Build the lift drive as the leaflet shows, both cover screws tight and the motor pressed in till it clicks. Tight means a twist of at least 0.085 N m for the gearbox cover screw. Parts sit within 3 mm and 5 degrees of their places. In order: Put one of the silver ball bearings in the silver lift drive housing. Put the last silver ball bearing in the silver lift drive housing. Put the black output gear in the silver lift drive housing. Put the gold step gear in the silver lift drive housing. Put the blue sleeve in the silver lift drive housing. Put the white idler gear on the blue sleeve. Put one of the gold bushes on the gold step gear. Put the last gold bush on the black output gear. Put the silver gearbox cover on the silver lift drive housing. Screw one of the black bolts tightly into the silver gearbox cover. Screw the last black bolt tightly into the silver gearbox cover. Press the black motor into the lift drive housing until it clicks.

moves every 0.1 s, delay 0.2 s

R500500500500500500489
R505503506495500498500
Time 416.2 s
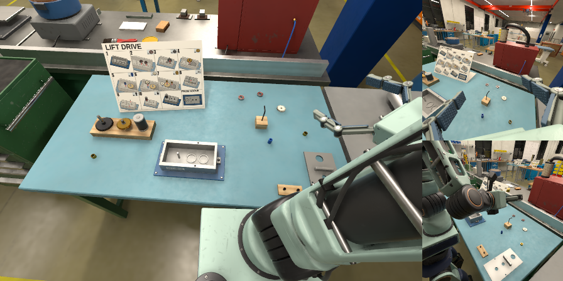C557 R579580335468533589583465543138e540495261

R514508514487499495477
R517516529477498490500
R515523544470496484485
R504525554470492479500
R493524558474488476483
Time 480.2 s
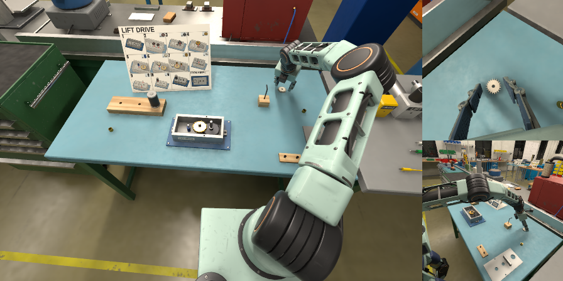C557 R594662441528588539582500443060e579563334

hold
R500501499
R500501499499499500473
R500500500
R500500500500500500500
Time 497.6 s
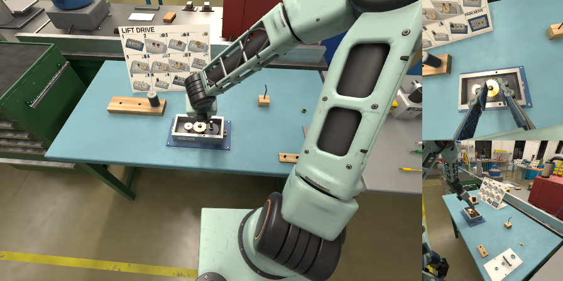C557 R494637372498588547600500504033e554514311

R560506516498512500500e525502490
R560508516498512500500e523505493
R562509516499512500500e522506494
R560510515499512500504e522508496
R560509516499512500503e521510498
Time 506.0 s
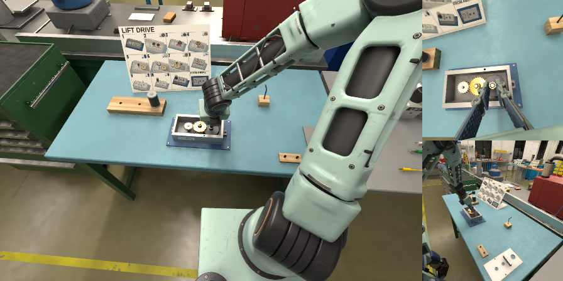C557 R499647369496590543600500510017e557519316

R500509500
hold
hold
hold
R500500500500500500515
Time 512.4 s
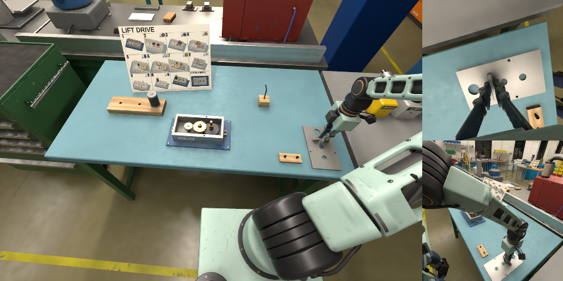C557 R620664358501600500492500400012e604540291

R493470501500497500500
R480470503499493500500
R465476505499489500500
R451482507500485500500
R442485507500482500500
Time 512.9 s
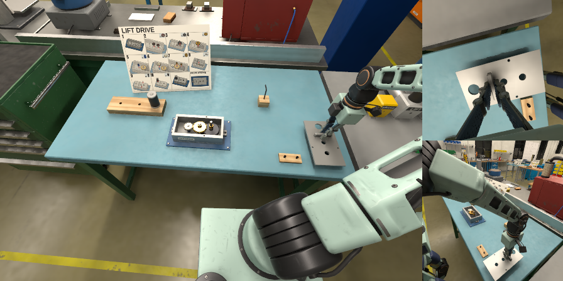C557 R613652359501600500499500400012e600532288

R439487507499481500500e485489509
R439487507499481501500e486492511
R440487506499481501500e485492512
R439487506500480501500
R440488506500480500500
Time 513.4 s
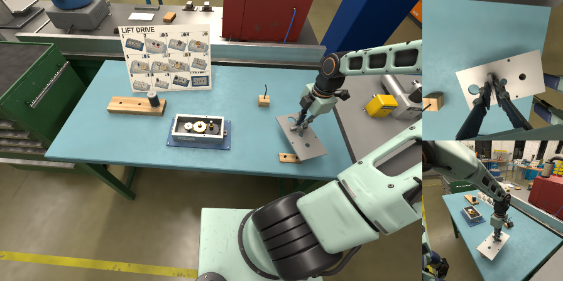C557 R582645363502600501532500405012e591524293

R440488506499481500500
R440487506499481501500
R438487505500480501500
R440488504500481500500e483502521
R440489504500481500500
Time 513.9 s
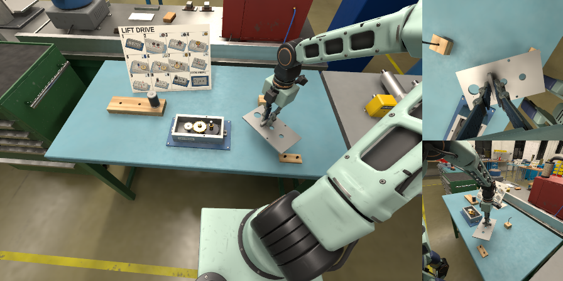C557 R549639367501600501565500424012e580521302

R438491505500480501500
R438494505500480501500
R438496505500480500500
R437498504500480500500
R439498503500480501500e472516530
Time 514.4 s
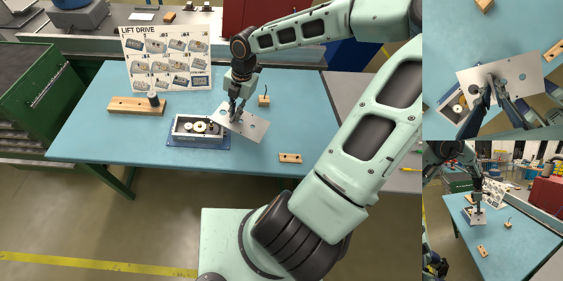C557 R516635370501600501588500453012e568524316

R441499504500480501500
R447504504500483501500
R456510502500486500500
R474517501501491500500
R489521500
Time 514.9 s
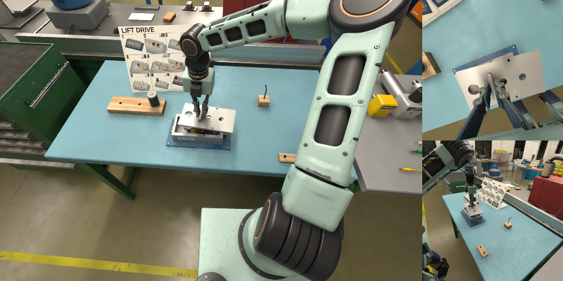C557 R485636372501600500599499486012e552533331

R498519500500499501500
R501512500
R501506500
hold
hold
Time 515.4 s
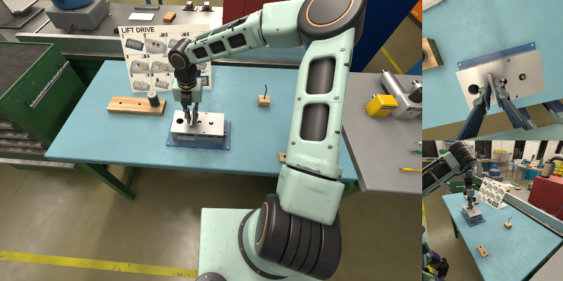C557 R480646372500600501600500492012e549538335

hold
R500498500500500499500
R500498500501500499500
R500499499504501498500
R500500497507501498500e496491495
R500500497507500498500
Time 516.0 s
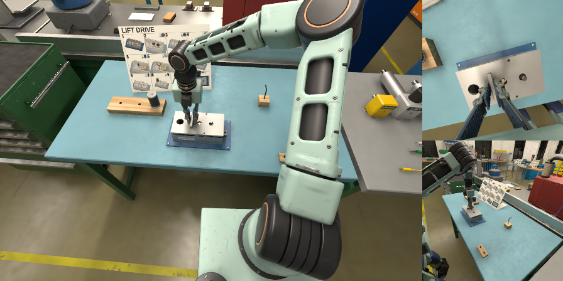C557 R479646373501600502600500492012e548536334

R501501498504500499500
R500500501502500499500
R500499502
R501498502
R502499501
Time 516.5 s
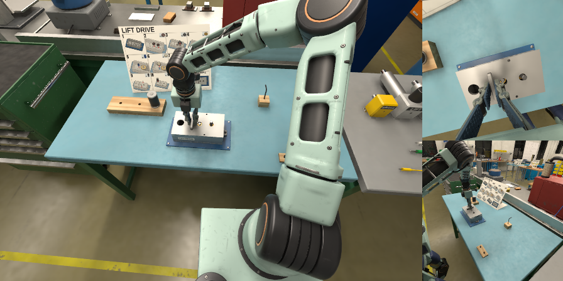C557 R479647372503599511600498491012e547534333

R500499501
R497499501
R499499499499500500500
R502499498
R501499499499500500500
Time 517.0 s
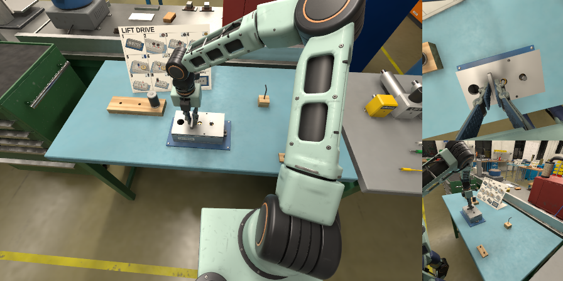C557 R479647373503599510600498491012e546535333

R498499501498500500500
R499499502496500500500
R501499501496500500500
R502500500496500500500
R500502500496499500500
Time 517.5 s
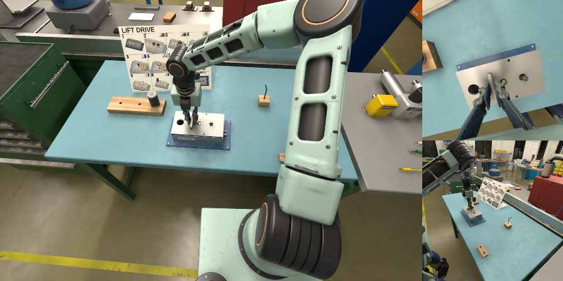C557 R479647373502600505600498491012e547537335

R499502500
R500502499
hold
hold
hold
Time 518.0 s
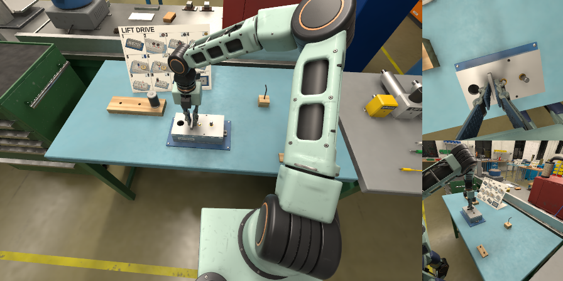C557 R480649373502600501600498492012e548539336

R500500500500501500516
hold
hold
hold
hold
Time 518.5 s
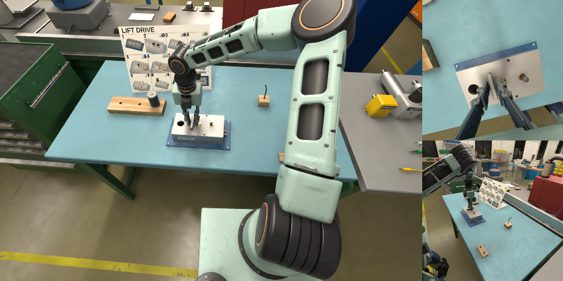C557 R479649373502600501600499491028e547539336

hold
R500496500
R501489500
R502479499
R506473498500501500500
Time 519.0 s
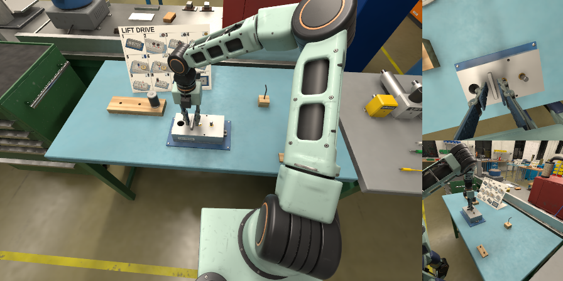C557 R480647373502600501600498491028e548538335

R517475494500503500500
R530481489500506500500
R544489485500509500500e532482475
R553496482499510500500
R557502480499511500500
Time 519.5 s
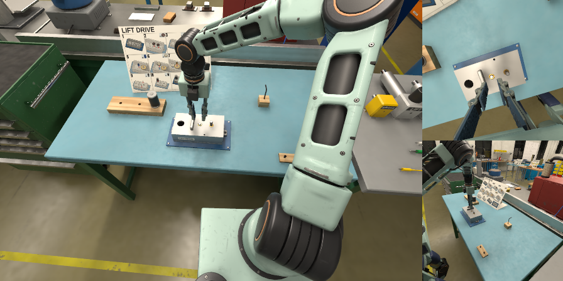C557 R492636368502600502598498483028e558528325

R556505480499511500500
R556509481500511500500
R557512481500511500500e528492468
R557514481499511500500
R556514481499511500500
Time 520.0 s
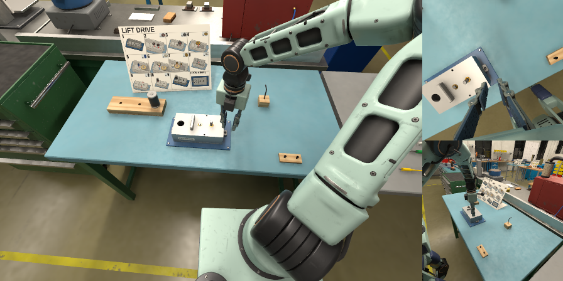C557 R523639357501600502593500463028e575520307

R555514481499511499500
R555513481500511499500
R556514481500511499500e519500470
R556515480500511500500
R553517482500511500500
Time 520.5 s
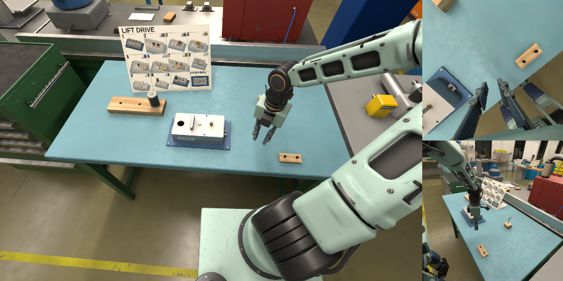C557 R553647347501600501583500444028e587519290

R546518484500509499500
R535516488500507499500
R522512492499505499500
R510506497
hold
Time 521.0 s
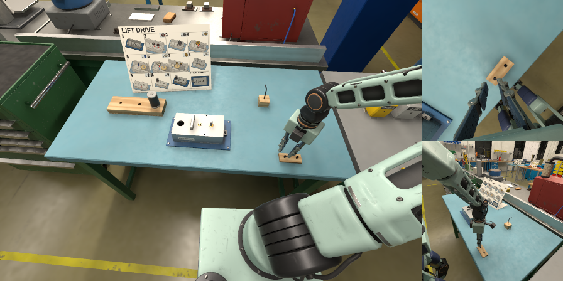C557 R575655339501600500573500432028e594522281

hold
hold
R500504500
R500508500
R500512500
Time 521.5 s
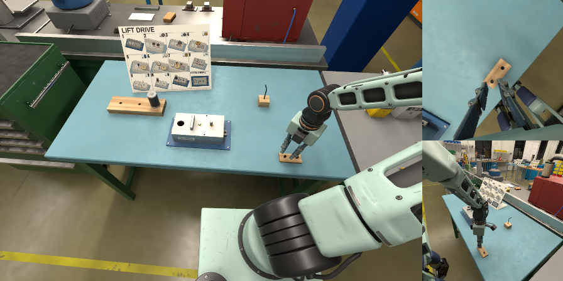C557 R576656339502600500573499432028e594523282

R500514501501500501500
R500511501
R500506500
hold
R499501500
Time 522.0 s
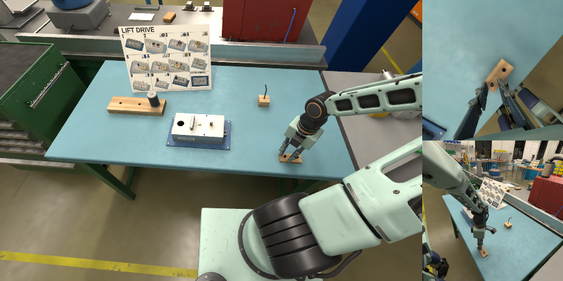C557 R576662339501600501573500432028e596526285

hold
R500500500500500500472
hold
hold
hold
hold
